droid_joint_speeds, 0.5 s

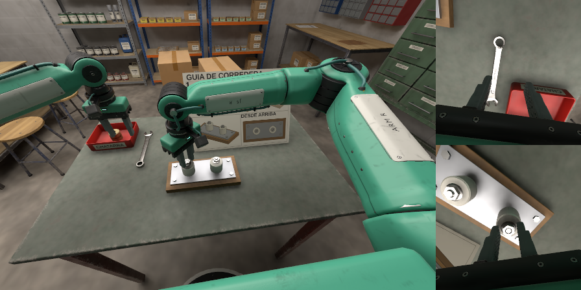R joints 100 14 -95 104 -81 85 -136, 483 45 90, -1 0 -100, -72 70 1, 27. L joints 99 48 -89 99 96 -96 51, 601 260 131, 1 0 -100, 1 100 0, 52. Torso joints 556. Base. Camera 137 -9 490, 70 -10 -70, -13 -99 0

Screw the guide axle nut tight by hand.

[0.01, 0.00, -0.01, 0.00, -0.01, -0.01, 0.18, 1.00, 0.00, 0.00, 0.00, 0.00, 0.00, 0.00, 0.00, 0.53, 0.000, 0.000, 0.000, 0.000]
